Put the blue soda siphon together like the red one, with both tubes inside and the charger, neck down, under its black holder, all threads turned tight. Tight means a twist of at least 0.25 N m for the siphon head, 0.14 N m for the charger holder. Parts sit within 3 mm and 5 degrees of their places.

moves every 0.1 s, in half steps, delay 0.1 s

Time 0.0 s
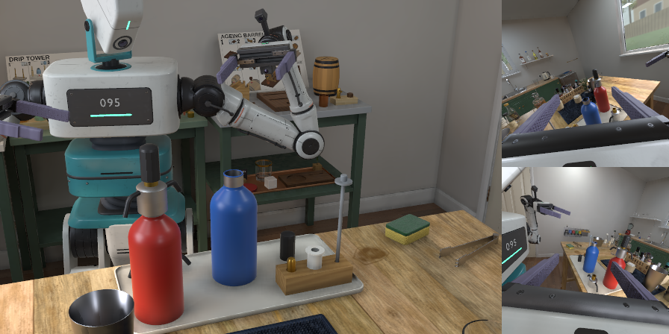C522 R395603554598517488488497401128e300656589 L497583579471514405406514531128e538645647

hold
B501500504
B504500513
B507500526
L502500499 B511500539
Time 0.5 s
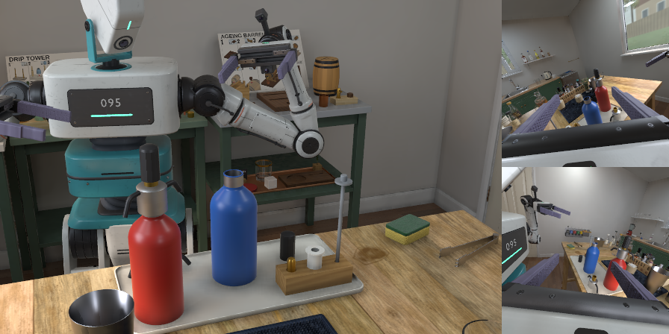C522 R397603553598517491491497400128e301656586 L499583581474514405405514528128e538645648

R502500499 B514501550
B516501560
B518501567
R503500501 L501500502 B520501572
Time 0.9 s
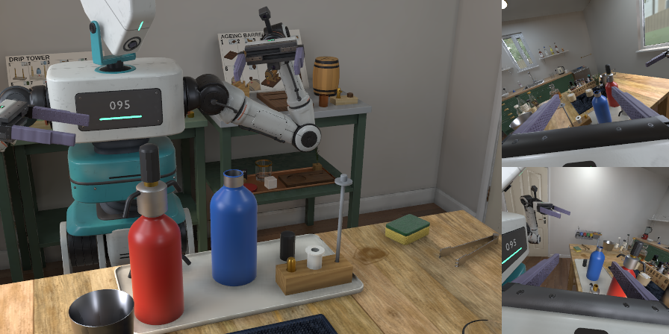C522 R413603546598517507507497400128e311656566 L509583590490514402402514512128e537645661

B521502574
B520502574
B519501572
B518501568
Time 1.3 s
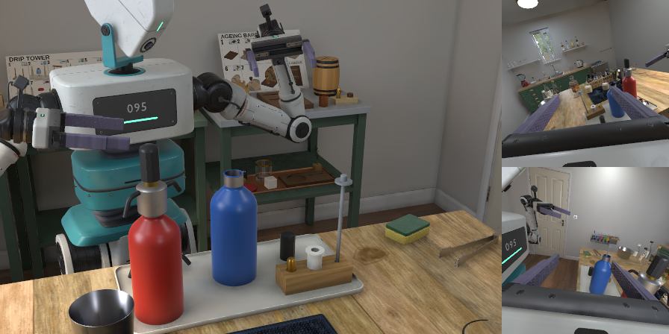C522 R437603541594517529529498404128e333656537 L520583605512514402402514490128e532645681

B517501561
B515501551
B511500541
R497500499 B508500529
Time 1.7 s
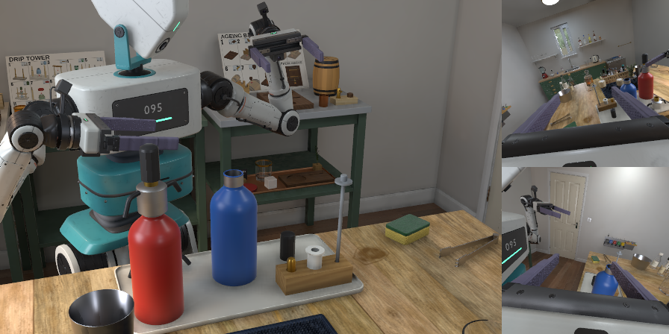C522 R456603540588517545546498411128e356656517 L527583618529514405405514473128e524645696

L497500499 B504500516
R497500499
L499500498
hold
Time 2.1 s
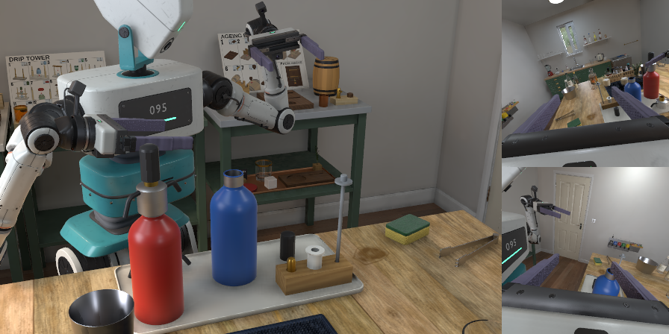C522 R460603541586517548549497413128e363656512 L528583621533514407406514469128e521645700

hold
hold
hold
hold
R500490500e500490500 L500490500e500490500
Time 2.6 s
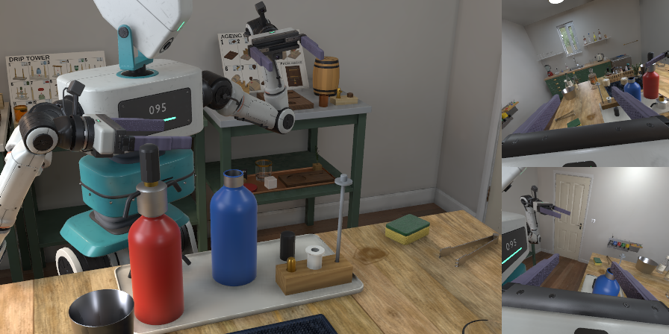C522 R460603541586517548549497413128e363656512 L527583621533514407406514469128e521645700

R500474500e500474500 L500474500e500474500
R500462500e500462500 L500462500e500462500
R500460500e500458500 L500460500e500460500
R500466500e499464503 L500466500e497466499
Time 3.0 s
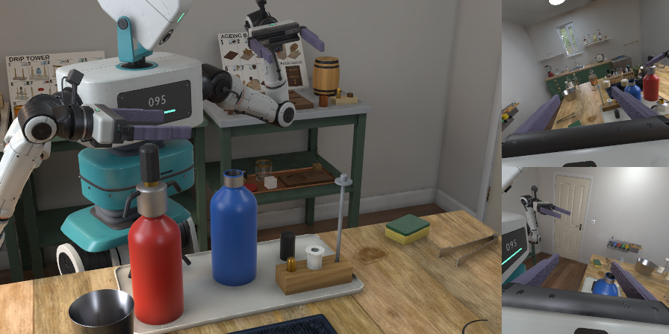C522 R460597541586517548549497413128e363651512 L527577621533514407406514469128e521640700

R500480500e499480503 L500480500e497480499
hold
hold
hold
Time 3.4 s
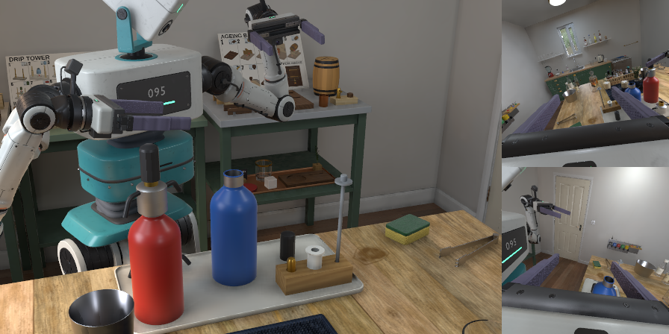C522 R460594541586517548549497413128e363646512 L527574621533514407406514469128e521636700

R500498500
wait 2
L501500497
L499500494501502502500
L499500489501506502500e510498493
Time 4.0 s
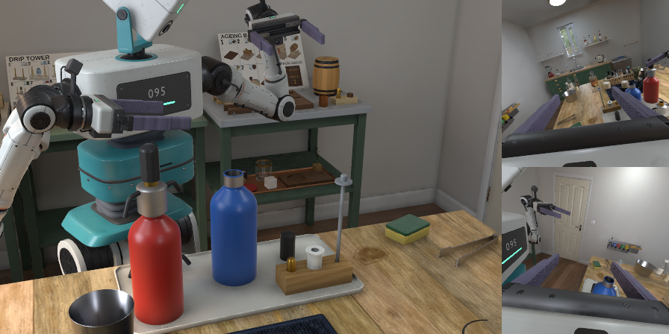C522 R460593541586517548549497413128e363646512 L527573621533514407406514469128e521635700

L500500487501506502500e514498487
L502502481502508504500e515496486
L500504478503510505500e515494486
L498504474503510505500e517492485
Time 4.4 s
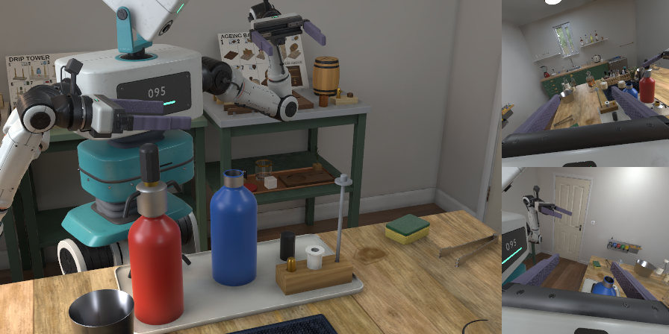C522 R460593541586517548549497413128e363646512 L527574618528516405404513474128e523635698

L499504471504510505500e521490483
L499504467506512504500e523488482
L498506463506512504500e522486481
L497508462507512505500e523486478
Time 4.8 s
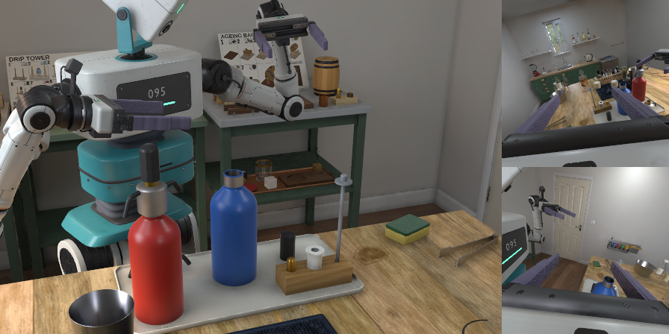C522 R460593541586517548549497413128e363646512 L527575611519520404402510483128e528632694

L496510460509512505500e524484477
L497512457509512505500e523480478
L497514457512512505500e523480480
L495516458513510505500e523476480
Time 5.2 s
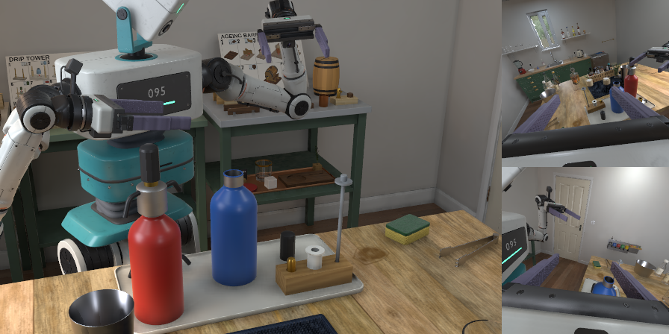C522 R460593541586517548549497413128e363646512 L527577602509527404401507492128e533629690

L497520457513510505500e520476481
L497522457514508502500e520478481
L498526459514506502500e518476482
L501528462515506504500e515476486
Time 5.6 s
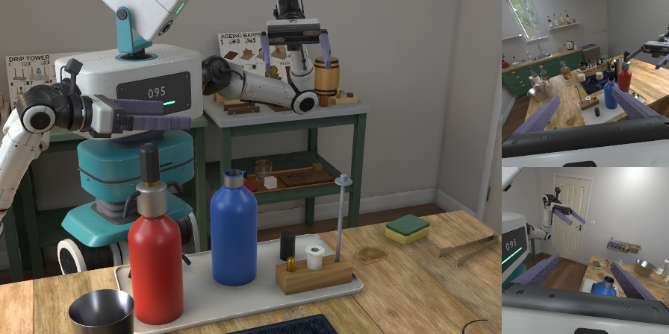C522 R460593541586517548549497413128e363646512 L526581593501538407400504501128e538623686

L503530465517504503500e515474486
L504532467516502501500e513474485
L506532471516502501500e511476490
L507532474516502501500e509476496
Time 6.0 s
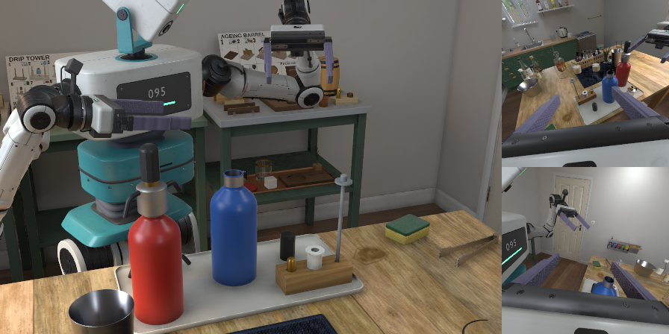C522 R460593541586517548549497413128e363646512 L526588585497549413400502504128e541617683

L509534478516500501500
L511532481513498500500
L513530485513498500500e504484500
L513530489513498500500e503480501
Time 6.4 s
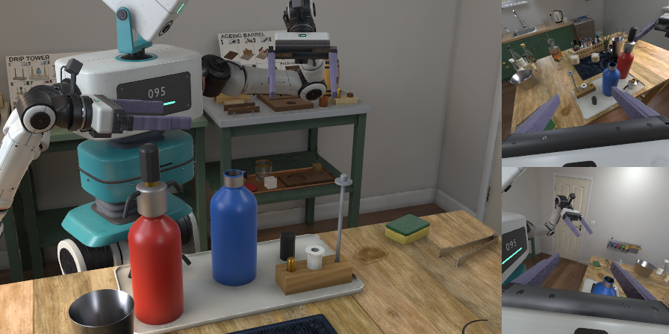C522 R460593541586517548549497413128e363646512 L528595580497559419400501504128e543612681

L512526492511496499500e502484504
L510524493509496500500e502488499
L511520495507498501500e500486500
L510516497507498501500e501490502
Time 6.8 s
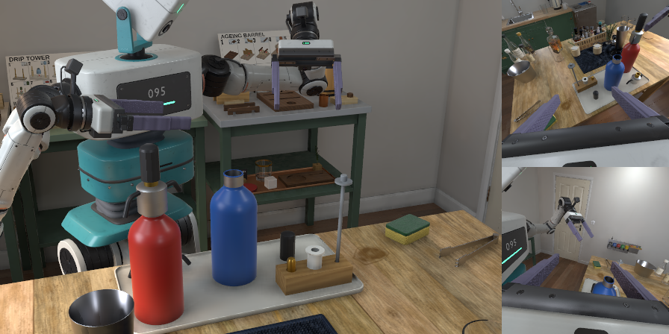C522 R460593541586517548549497413128e363646512 L531601577498566425400500502128e543609681

L506514499504498500500e499492503
L504508498504498498500e501496502
L502504499
hold
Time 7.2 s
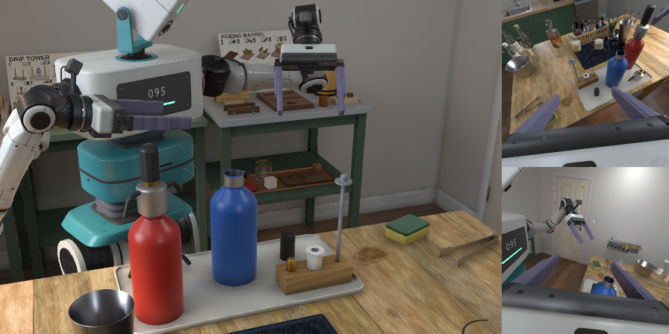C522 R460593541586517548549497413128e363646512 L533604577499569427400500501128e543607681

hold
L500500500
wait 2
R501500502499500503500
R502502508498500505500
R502504513495498509500
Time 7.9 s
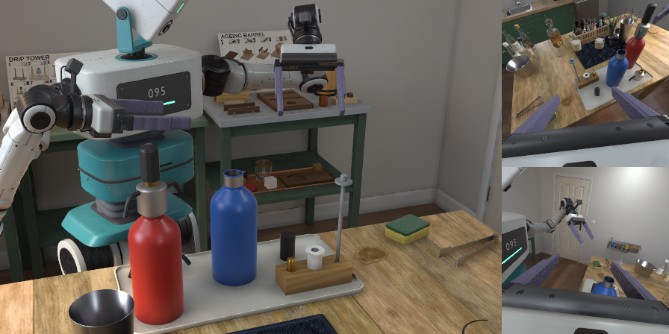C522 R460593541586518548549498413128e363645512 L533604577500569428400500501128e544607681

R503506516494498514500
R503508516494502519500
R503512514493504521500
R499516512490506525500
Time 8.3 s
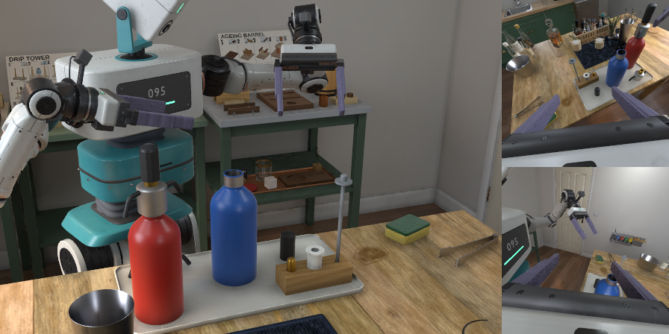C522 R461595544583528547550499413128e363638507 L533604577500569428400500501128e544607681

R495518504489510528500e496430469
R494520496489516528500e487426473
R491518487490522525500e480426481
R488516479492524524500e480428487
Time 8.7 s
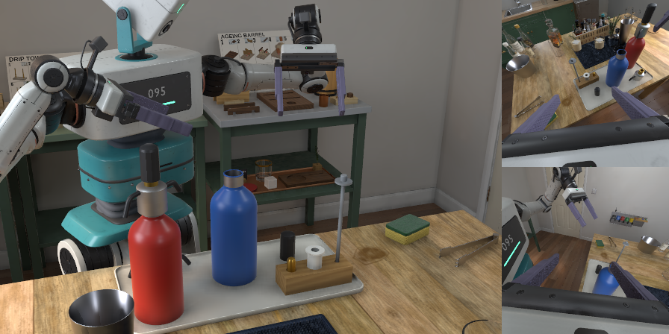C522 R460599545579548538542502409128e362624500 L533604577500569428400501501128e544607681

R484514472493526521500e479432494
R484512468494528519500e477440498
R481508467494528516500e474446502
R482504469495526512500e478454504
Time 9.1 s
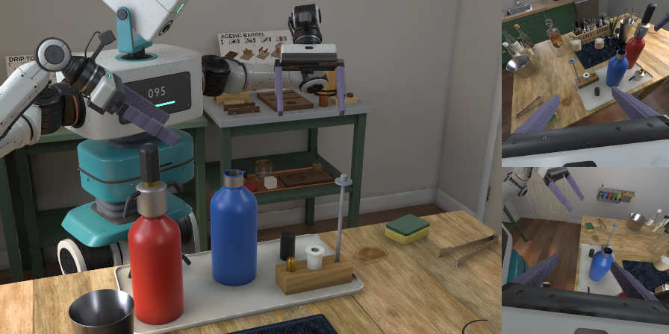C522 R457602539575563519523502403128e357609498 L533604577500569428400500501128e544607681

R484502472497522508500e480470505
R488502479498516505500e485478505
R490500485499512503500e489484505
Re493492504
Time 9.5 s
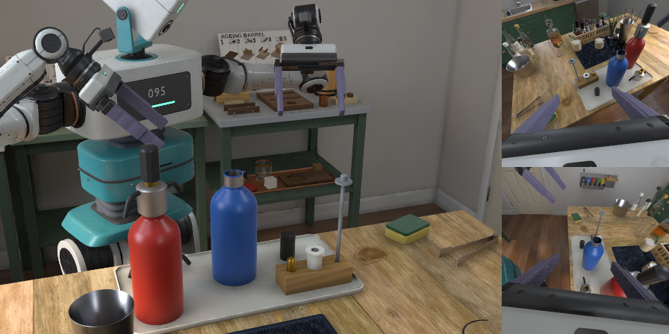C522 R454603533573568505506500400128e353601500 L533604577500569428400500501128e544607681

R499500498
hold
hold
hold
R517496498501506502460
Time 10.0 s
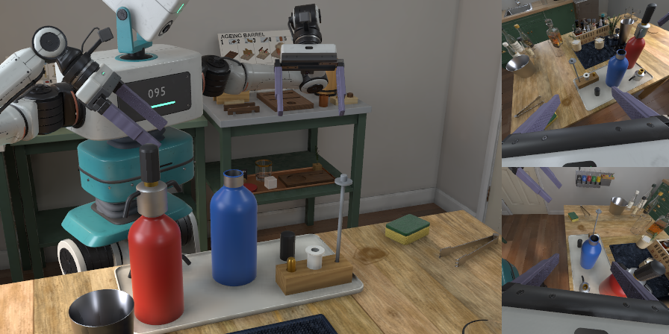C522 R453603532573569503504500400128e352601500 L533604577500569428400500501128e544607681

R538494495499512503460
R570488493499522503460
R593486490502530504500
R607490490500534504500
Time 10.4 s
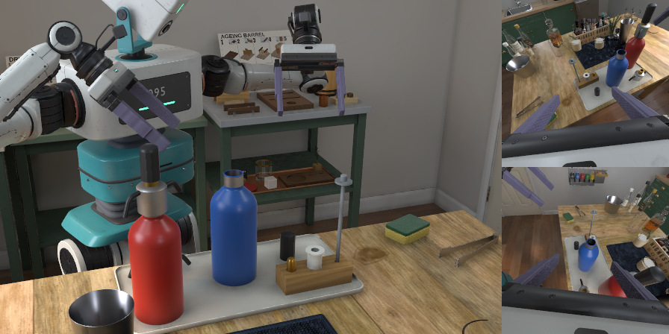C522 R461601531571570496494500400128e365597496 L533604577500569428400501501128e544607681

R608500489499538503460
R603518492501538502465
R597536493501538502500 L500500500
R590556494501538502500
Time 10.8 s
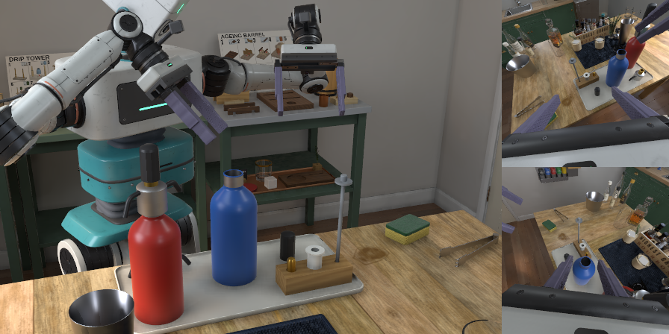C522 R484602530565573478468500405055e395588496 L533604577500569428400501501128e544607681

R583574497501538502500
R579586497501538502500
R577590498503538501500
R576592501504538503500
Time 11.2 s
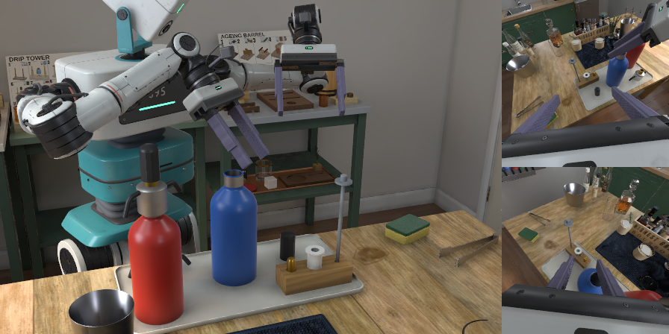C522 R503616529554574461442499419055e417589503 L533604577500569428400501501128e544607681

R575592499504536503500
R568588493503532501500
R558582487503526501500
R543566483502518499500
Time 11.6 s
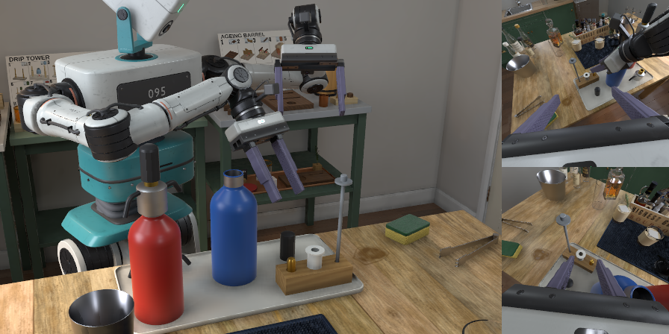C522 R519636528540576449422499437055e435596515 L533604577500569428400501501128e544607681

R531552482502512499500
R520536486
R510520488
R504510494
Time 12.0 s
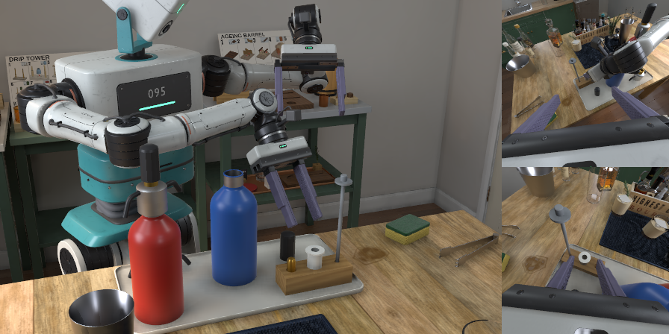C522 R527647525534577446416500446055e440601520 L533604577500569428400500501128e544607681

R499504498500500500500
hold
hold
R505506496
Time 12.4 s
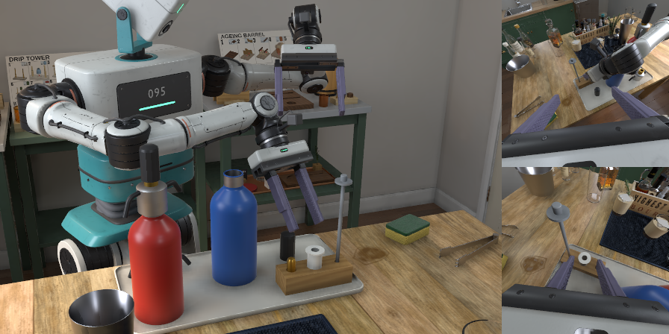C522 R527648524535577446416500446055e440602520 L533604577500569428400500501128e544607681

R508514489
R514526482499500498500
R517534476
R515536475
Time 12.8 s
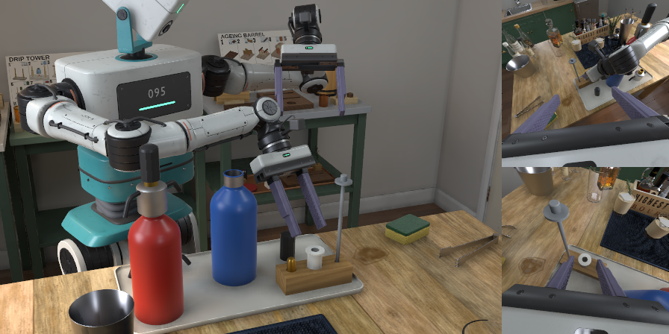C522 R529651522535577446416500446055e440603520 L533604577500569428400500501128e544607681

R514530478
R511520486
R505514493500500500480
hold
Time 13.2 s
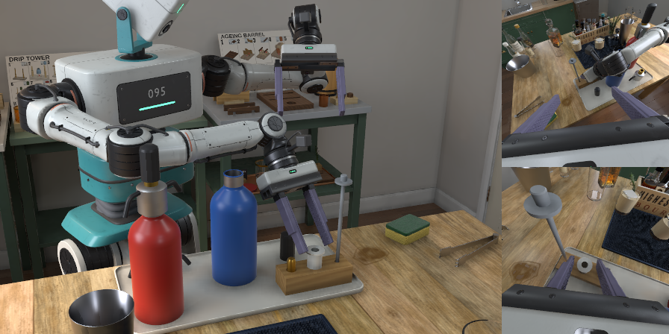C522 R532658517535577446416500446055e440606521 L533604577500569428400500501128e544607681

hold
hold
hold
hold
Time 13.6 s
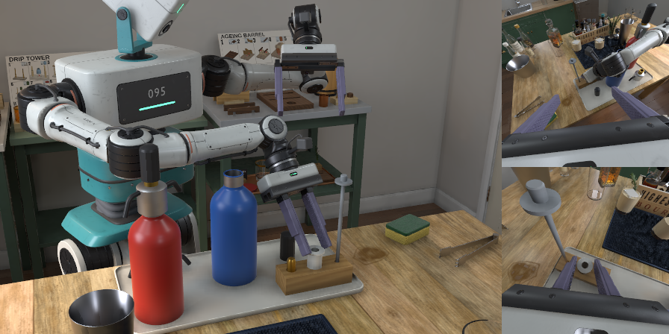C522 R532659517535577446416500446037e440607521 L533604577500569428400500501128e544607681

R501498497
R502488499
R500472500 L501500497500500500460
R498448501 L505504487500500500460
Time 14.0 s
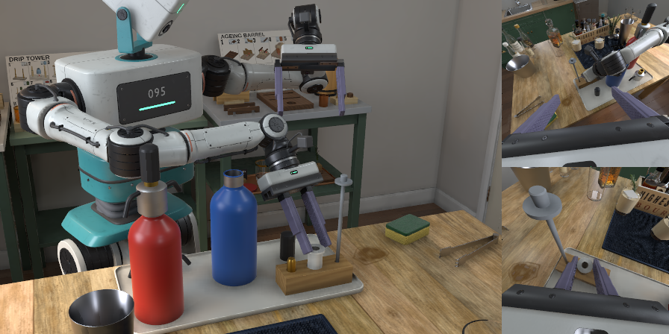C522 R532657517535577446416500446037e440606521 L533604577500569428400500501128e544607681

R498428501 L508508471498500501460
R490416503500498500500 L516514446496502500500
R480412505500494500500 L523522420496502500460
R465408506500490500500 L528522402494500501460
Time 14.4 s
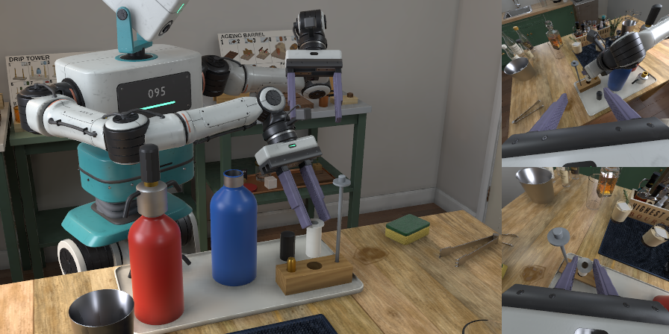C522 R530641517536577446417500445037e440599520 L535606568499568426400500502079e546610675

R451404509500486500500 L528516393494500501460
R438402515500482500500 L526510394493502499480
R430402516501480502500 L525506401
R423406515501478502500e433440464 L519502417496500500500
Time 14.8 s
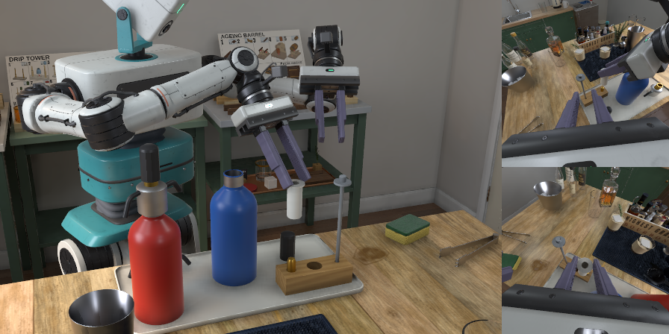C522 R519620520542576451424500435037e432589513 L541610545497565424400499504030e548615656

R418412515501478502500e423434466 L513498436
R414424515500480500500e417436472 L507500461
R417440516501480502500e421454476 L503504479497498499500
R430462512501484502500 L503504492
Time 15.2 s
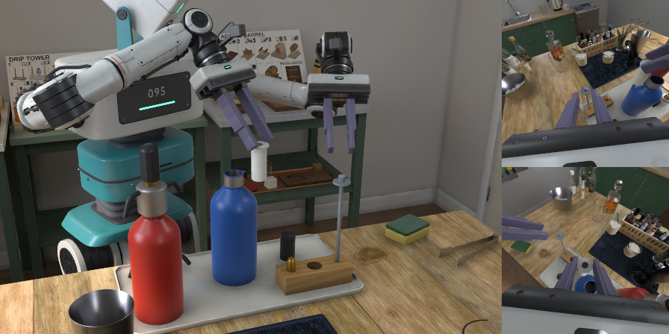C522 R501602523550576458436500424037e416576506 L544610533497564423400499504030e548615643

R448482508501490502500
R469498504501494502500
R486506503
hold
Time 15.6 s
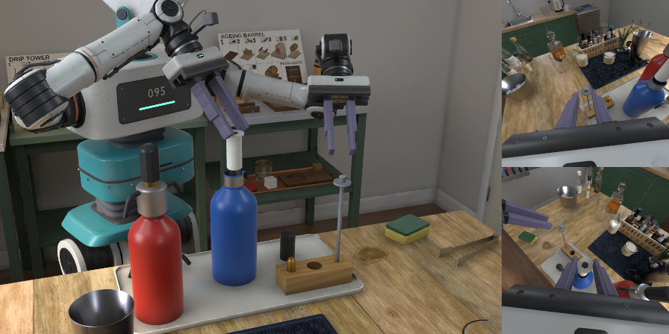C522 R491598525552577462442500419037e405574502 L544611532497563423400499503030e548615643

hold
hold
R494506505493500490500 L500500500499502498500
R487512511485500478500 L501500497
